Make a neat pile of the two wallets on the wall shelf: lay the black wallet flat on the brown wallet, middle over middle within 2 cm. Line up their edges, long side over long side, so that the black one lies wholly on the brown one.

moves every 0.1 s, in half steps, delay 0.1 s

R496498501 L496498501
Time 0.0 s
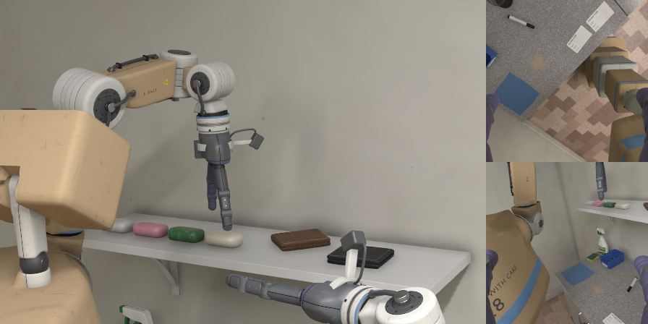C511 R509594494448507585583527549126t500426646i500574647e501591389 L484596600500600500521500402126t500575646i500426647e435539571

hold
Le496498501
hold
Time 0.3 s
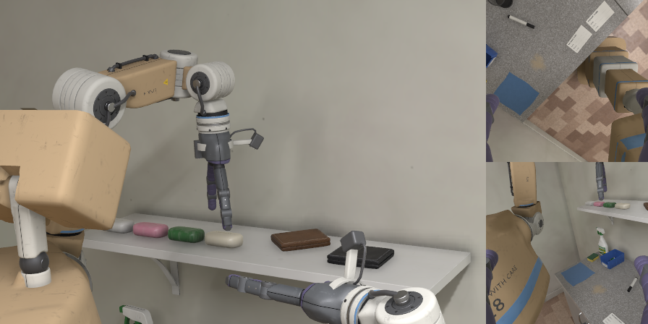C511 R509594494448507585583527549126t500426646i500574647e501591389 L484596600500600500521500402126t500575646i500426647e435539571

L502502503502500499500e499500498
L512504509503498498500e510504497
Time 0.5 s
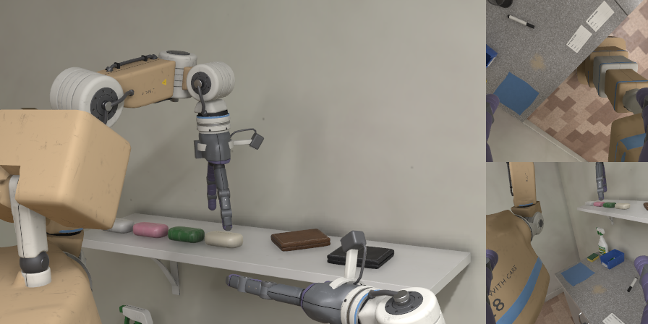C511 R509594494448507585583527549126t500426646i500574647e501591389 L484596600500600500521500402126t500575646i500426647e434538571

L529508519505494494500
L549512529510490490500
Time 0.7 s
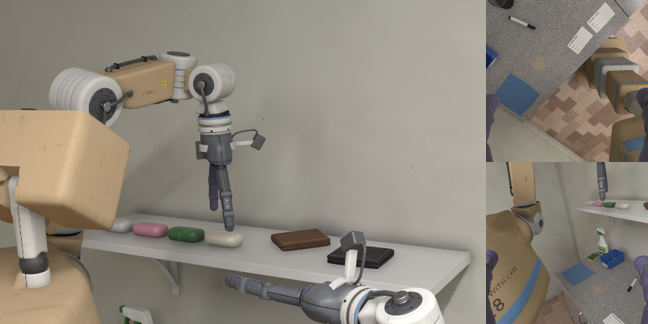C511 R509594494448507585583527549126t500426646i500574647e501591389 L485597601500600501522501402126t500575646i500426647e434539570

L565516537513488488500
L575518544514484485500
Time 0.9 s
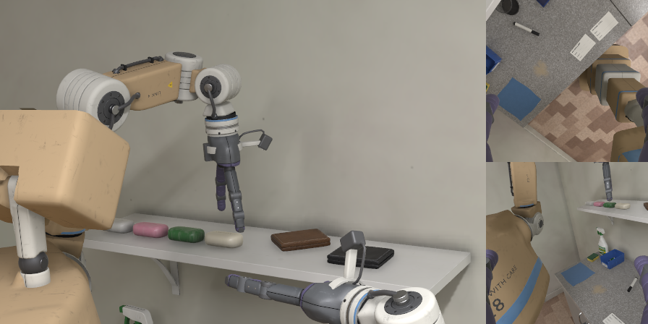C511 R509594494448507585583527549126t500426646i500574647e501591389 L490598604503600504525503403126t500575646i500426647e439540570

L579518546514484482500
L580518545516484481500
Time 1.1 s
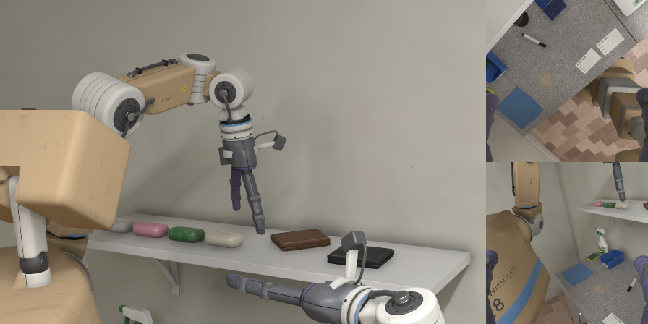C511 R509594494448507585583527549126t500426646i500574647e501591389 L499600608508599509531506405126t500575646i500426647e444542570

L580516545517482480500
L580514545516482478500
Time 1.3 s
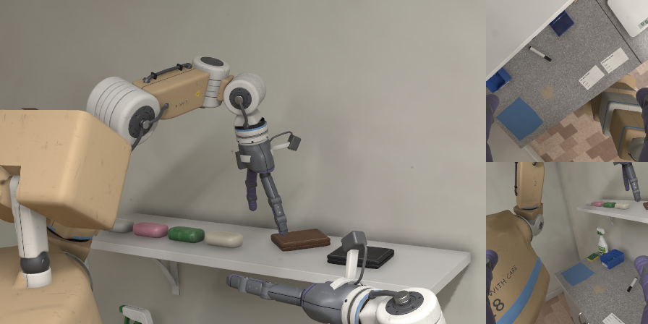C511 R509594494448507585583527549126t500426646i500574647e501591389 L508602613513598514537509407126t500575646i500426647e450545570

L578514542518482477500
L578516542517482475500
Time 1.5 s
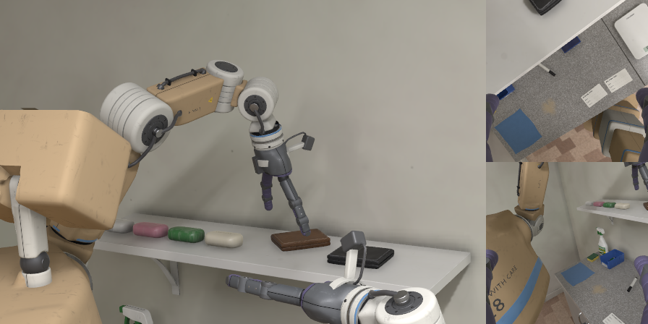C511 R509594494448507585583527549126t500426646i500574647e501591389 L516604618518596520543511411126t500575646i500426647e454548570

L574516540515482474500
L573516541515482474500
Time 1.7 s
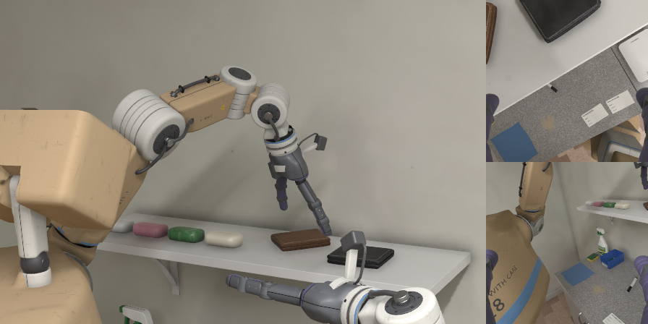C511 R509594494448507585583527549126t500426646i500574647e501591389 L525606622524593527550512414126t500575646i500426647e459551570

L566516538517482473500
L560518538516482471500
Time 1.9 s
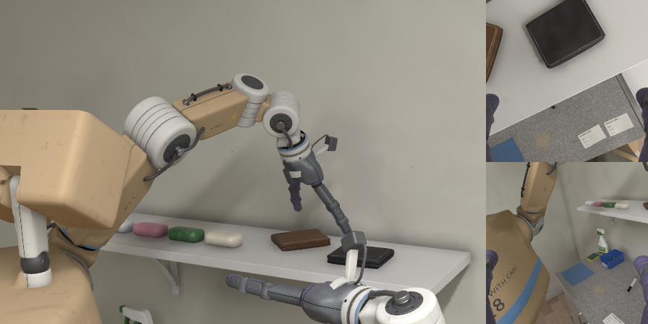C511 R509594494448507585583527549126t500426646i500574647e501591389 L533608626530589534556512418126t500575646i500426647e463554570

L555522537515482469500
L549524536515482469500
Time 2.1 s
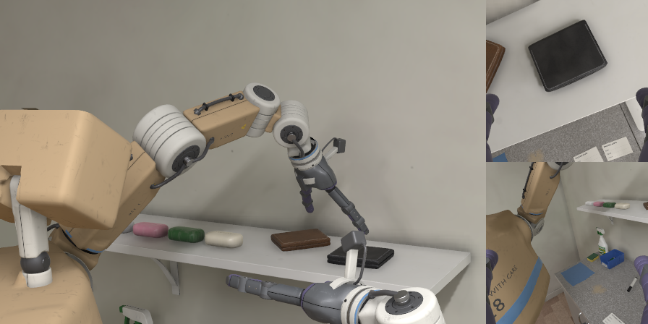C511 R509594494448507585583527549126t500426646i500574647e501591389 L540610630536584540563510423126t500575646i500426647e467558568

L539524533513484470500
L530524527510488473500e520528487
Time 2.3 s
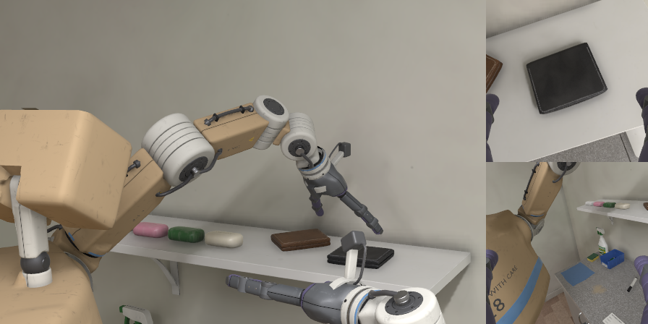C511 R509594494448507585583527549126t500426646i500574647e501591389 L546612634541578547568507427126t500575646i500426647e470561566

L518520521509490478500e514518492
L508514514506494485500e509510498
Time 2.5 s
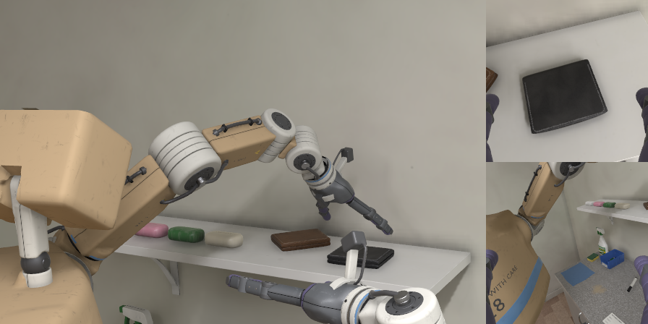C511 R509594494448507585583527549126t500426646i500574647e501591388 L550615637546572551572503431126t500575646i500426647e472564564

L500506507504496492500
hold
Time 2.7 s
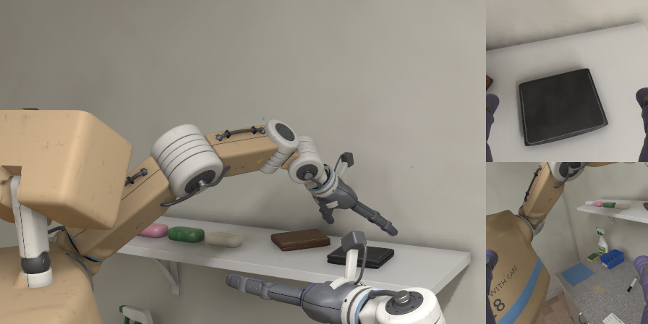C511 R509594494448507585583527549126t500426646i500574647e501591388 L551616639549568554574501433126t500575646i500426647e472564563

L497498502
hold
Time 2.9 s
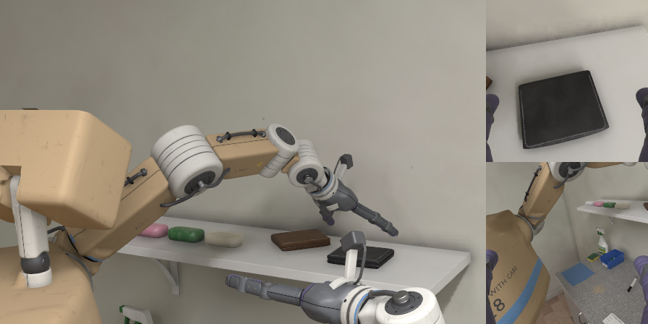C511 R509594494448507585583527549126t500426646i500574647e501591388 L552617639549567555575500433126t500575646i500426647e473565563

hold
L495506504500496500500
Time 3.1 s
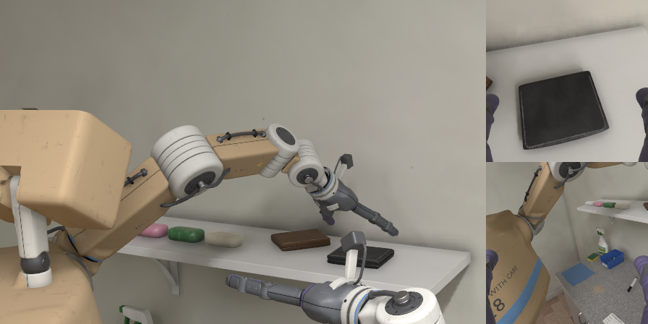C511 R509594494448507585583527549126t500426646i500574647e501591388 L552617639549567555575500433126t500575646i500426647e473565563

L495514506500492500500
L496528511500484500500
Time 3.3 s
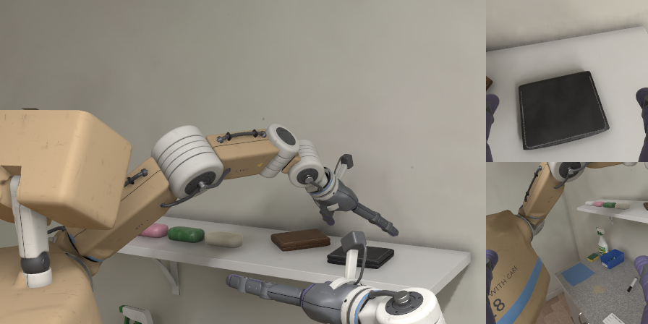C511 R509594494448507585583527549126t500426646i500574647e501591389 L552617640549567556575500434126t500575646i500426647e473565563

L497538512500478500500
L498544511500478500500
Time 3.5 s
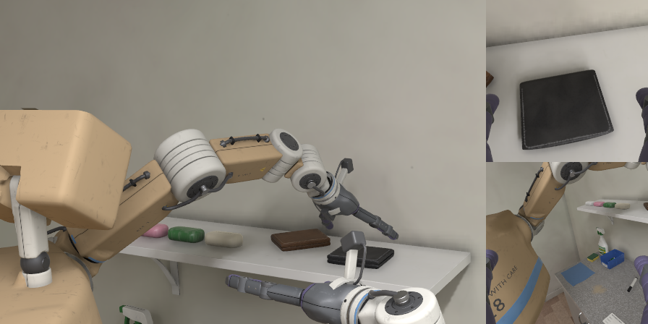C511 R509594494448507585583527549126t500426646i500574647e501591389 L551620641546567558578500438126t500575646i500426647e474567563

L499544508500480500500e520532510
L498538507
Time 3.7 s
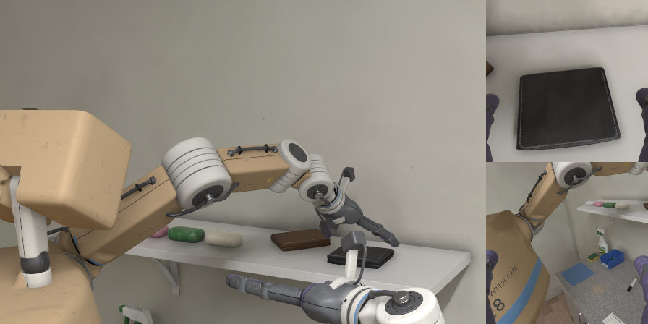C511 R509594494448507585583527549126t500426646i500574647e501591389 L552625642541568561583500445126t500575646i500426647e477571563

L496532505
L497522502
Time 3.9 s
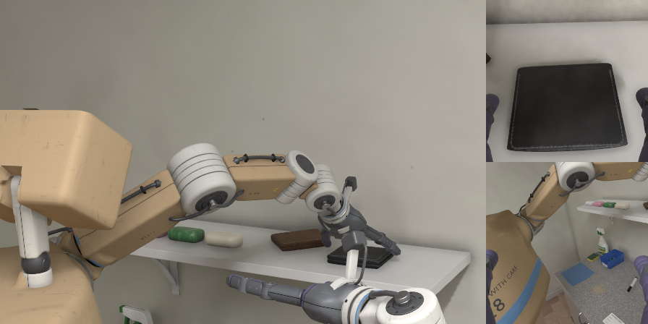C511 R509594494448507585583527549126t500426646i500574647e501591388 L552629643537568563586500449126t500575646i500426647e478573564

L496512501
L496504501
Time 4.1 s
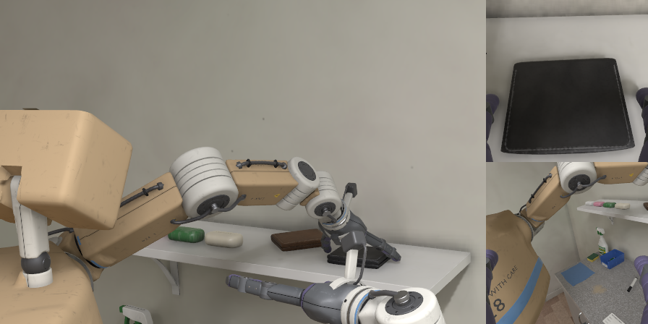C511 R509594494448507585583527549126t500426646i500574647e501591388 L552632643537568563586500449126t500575646i500426647e479574564

L496502501500498500500
hold
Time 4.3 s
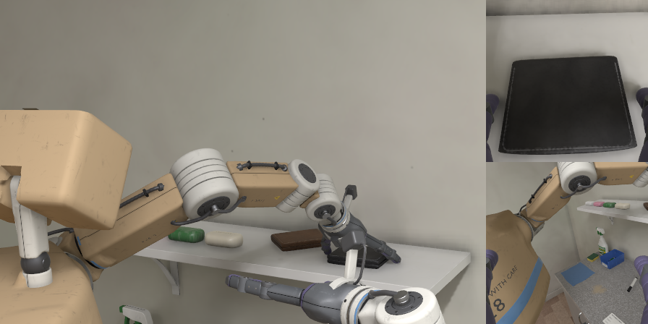C511 R509594494448507585583527549126t500426646i500574647e501591388 L552633643538568563586500449126t500575646i500426647e479574564

hold
hold
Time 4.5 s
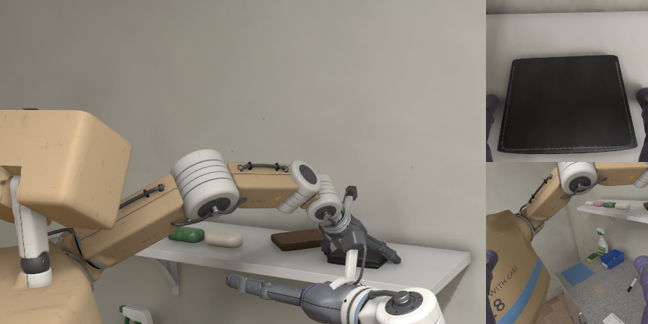C511 R509594494448507585583527549126t500426646i500574647e501591388 L552633643537568564586500449126t500575646i500426647e479575564

hold
L496496501
L494494502
hold
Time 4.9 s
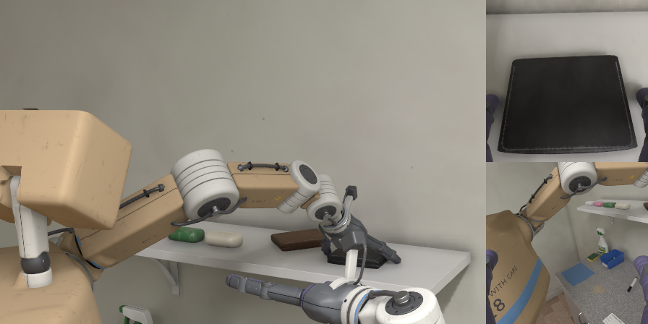C511 R509594494448507585583527549126t500426646i500574647e501591388 L552633643537568564586500449126t500575646i500426647e479575564

L494496502
hold
hold
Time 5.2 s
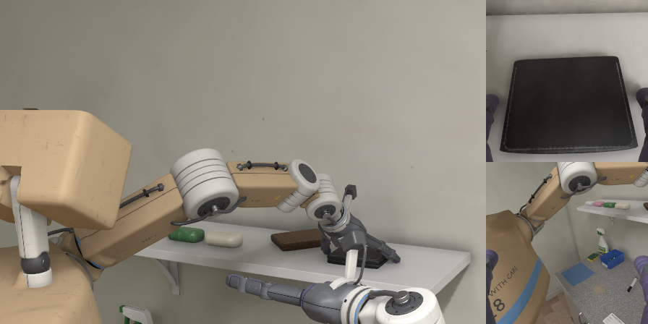C511 R509594494448507585583527549126t500426646i500574647e501591388 L551633643537568564586501449126t500575646i500426647e479574563

Lt500496500i500505500
Lt500488500i500512500
Lt500488500i500512500
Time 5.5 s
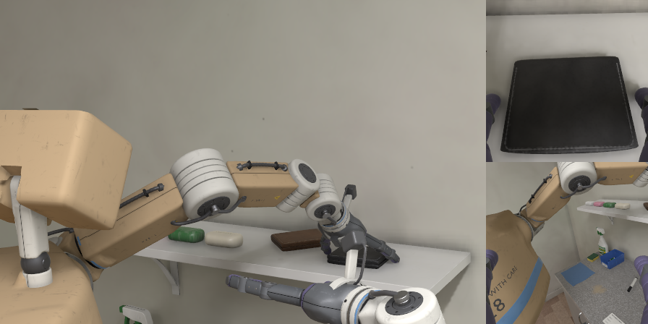C511 R509594494448507585583527549126t500426646i500574647e501591388 L551633643537568564586500449126t500572646i500429647e479574563

Lt500490500i500511500
Lt500493500i500511500
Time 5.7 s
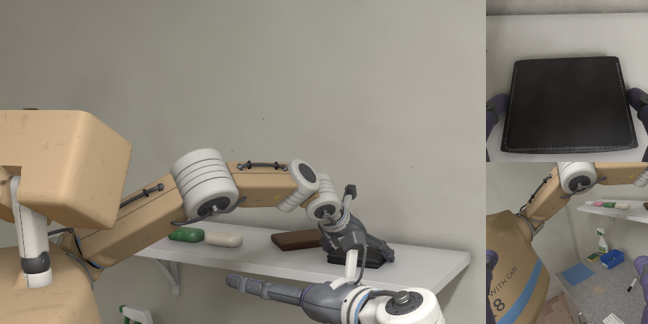C511 R509594494448507585583527549126t500426646i500574647e501591388 L551633643537568564586500449108t500563646i500438647e479574563

Lt500503501i500504501
L496498501t500495502i500514502
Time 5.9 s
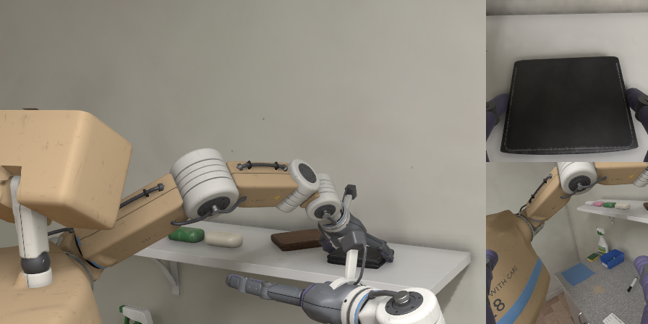C511 R509594494448507585583527549126t500426646i500574647e501591388 L551633643537568564586500449106t500562646i500440646e479574563

Lt500486503i500524502
L496498501t500481503i500526501
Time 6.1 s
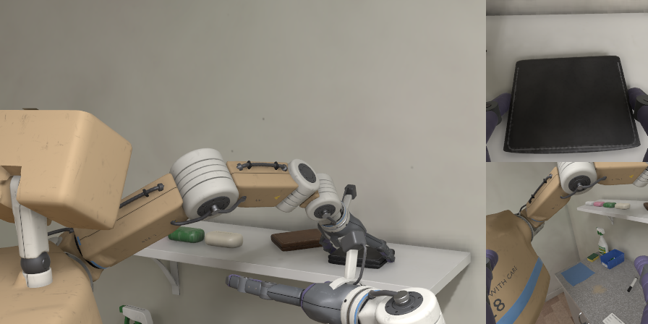C511 R509594494448507585583527549126t500426646i500574647e501591388 L551633643537568564586500449105t500564647i500442647e479574563

L496490501t500479501i500529499
L494478502t500479501
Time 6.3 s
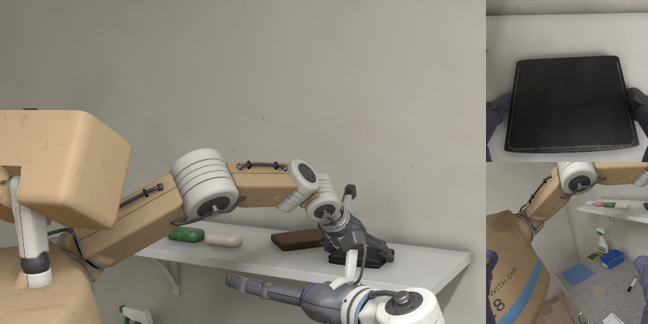C511 R509594494448507585583527549126t500426646i500574647e501591388 L551632643537568564586500449103t500562647i500443647e479574563

L494464505500492500500i500529499
L492458506500482500500t500481501
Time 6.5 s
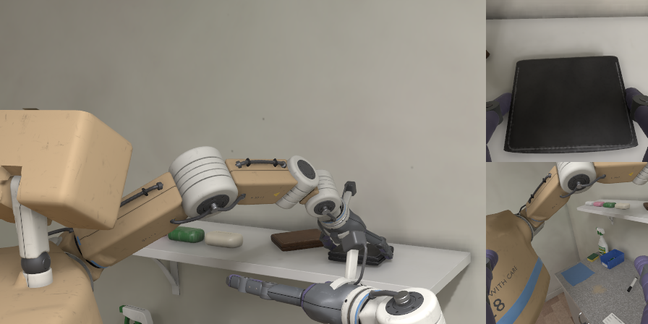C511 R509594494448507585583527549126t500426646i500574647e501591388 L551630643537568564587501450101t500561647i500443647e478574563

L488458511500474500500
L485464516500468500500
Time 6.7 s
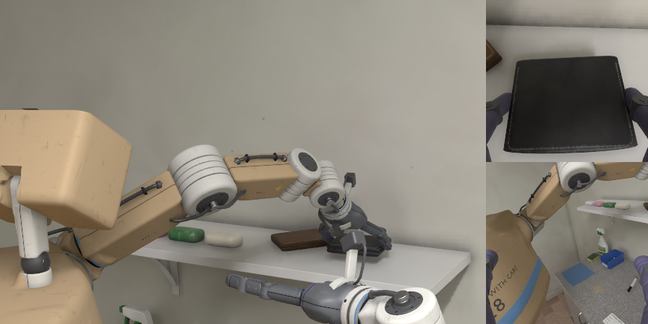C511 R509594494448507585583527549126t500426646i500574647e501591388 L551626644531568567590501457101t500561647i500443647e478573564

L479470525500466500500
L474476532500464500500
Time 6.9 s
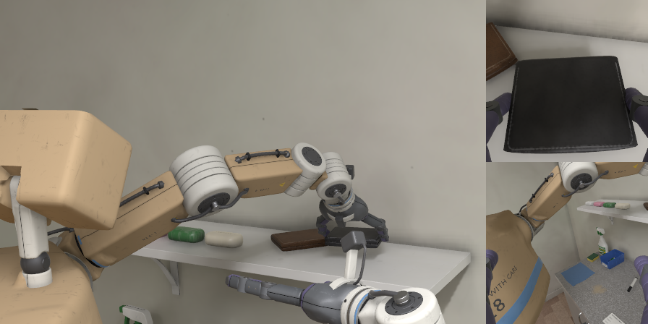C511 R509594494448507585583527549126t500426646i500574647e501591388 L549622646523568570595501468101t500561647i500443647e479574566

L467484539500464500500
L462490543502466499500
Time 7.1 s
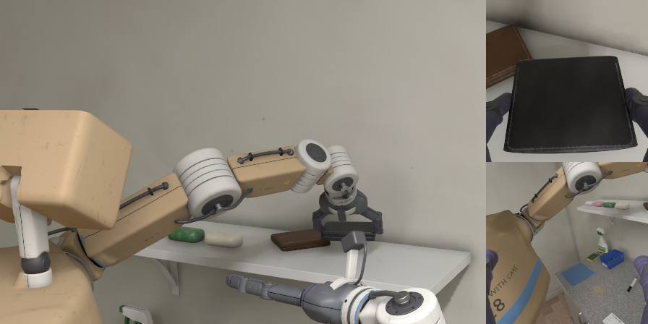C511 R509594494448507585583527549126t500426646i500574647e501591388 L547620649514568572598501480101t500561647i500443647e479575570

L457494549502466499500
L456498548500470500500
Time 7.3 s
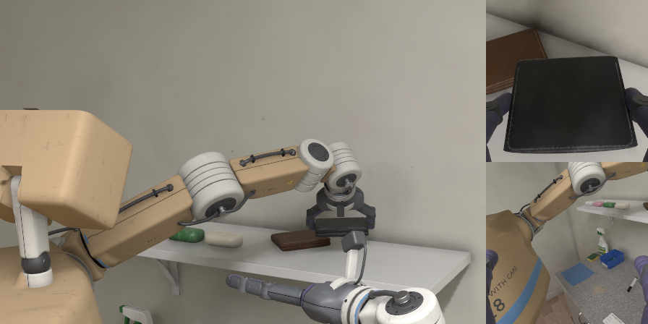C511 R509594494448507585583527549126t500426646i500574647e501591388 L543620654505568573600501493101t500561647i500443647e480578574

L463498540500476500500
L471498529500484500500
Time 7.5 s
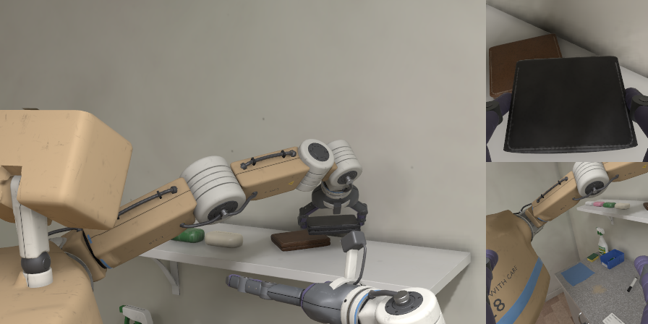C511 R509594494448507585583527549126t500426646i500574647e501591388 L539620659497568573600501503101t500561647i500443647e481581580

L482498513
L490498503
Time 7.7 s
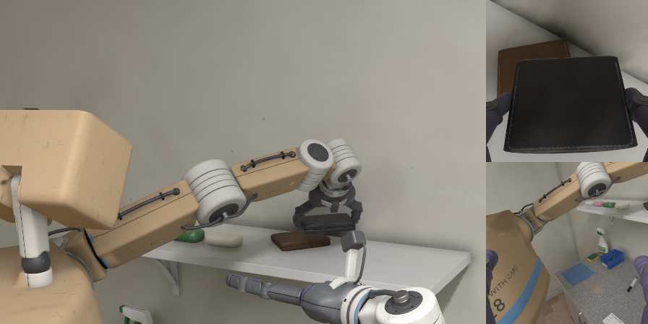C511 R509594495448507585583527549126t500426646i500574647e501591388 L537620662493568573600501509101t500560647i500443647e481583584

hold
hold
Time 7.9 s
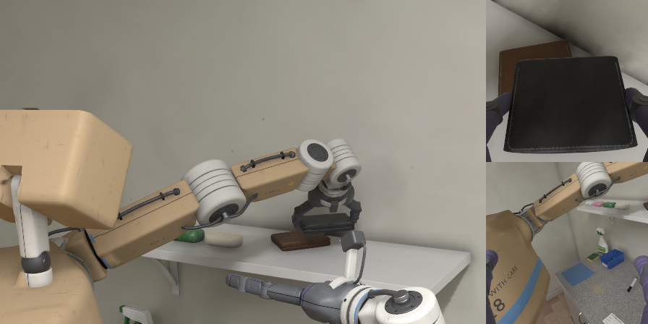C511 R509594495448507585583527549126t500426646i500574647e501591388 L536620662493568573600501509101t500561647i500443647e481583584

hold
hold
L493498498
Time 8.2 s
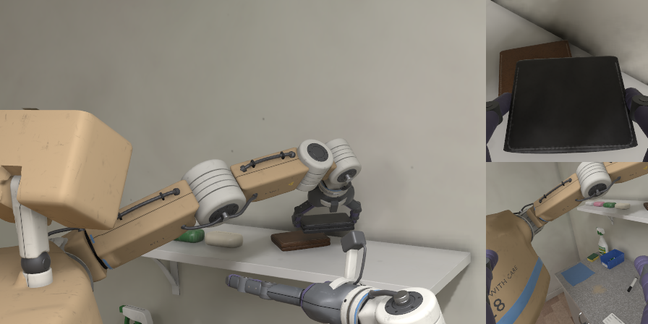C511 R509594494448507585583527549126t500426646i500574647e501591388 L536620662493568573600501508101t500561647i500443647e481583584

L492500496
hold
hold
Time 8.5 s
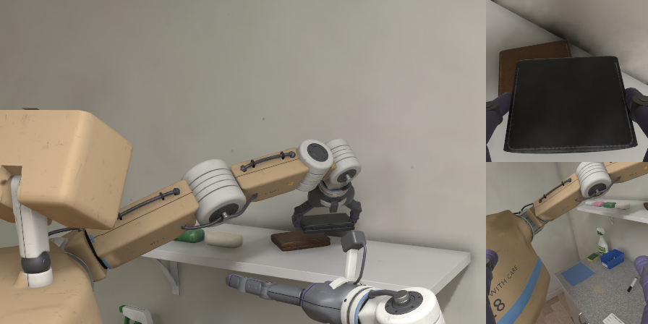C511 R509594494448507585583527549126t500426646i500574647e501591388 L536620662493568573600501508101t500561647i500443647e481583584

hold
L486498508500498500500
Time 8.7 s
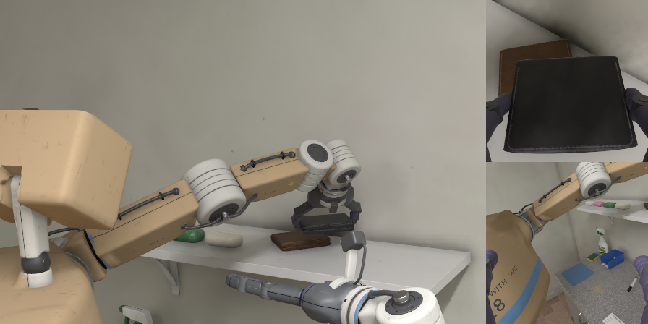C511 R509594494448507585583527549126t500426646i500574647e501591388 L536620662493568573600501508101t500561647i500443647e481583583

L475498521500494500500
L463502535500492500500
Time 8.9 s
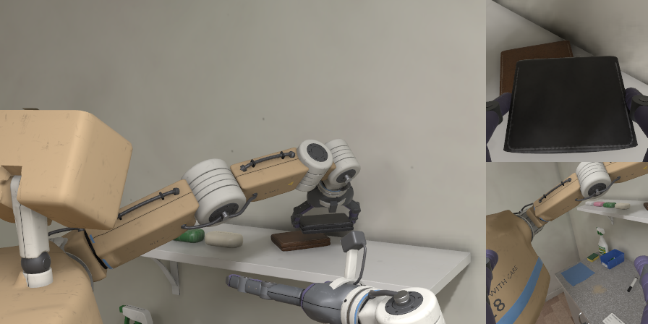C511 R509594494448507585583527549126t500426646i500574647e501591388 L535620663493568573600501509101t500561647i500443647e481583584

L458506544502488499500
L458510544502486499500
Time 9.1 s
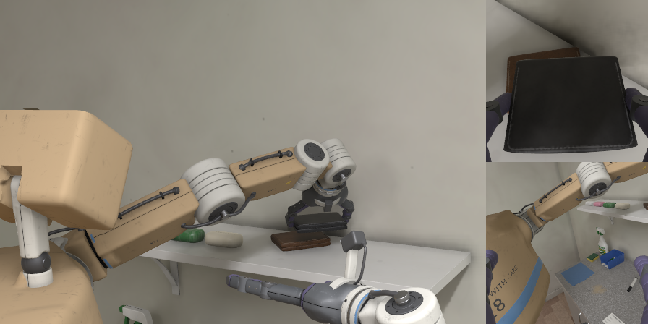C511 R509594494448507585583527549126t500426646i500574647e501591388 L532620667490568573599501513101t500561647i500443647e480583586

L458512541500486500500
L465518533500488500500
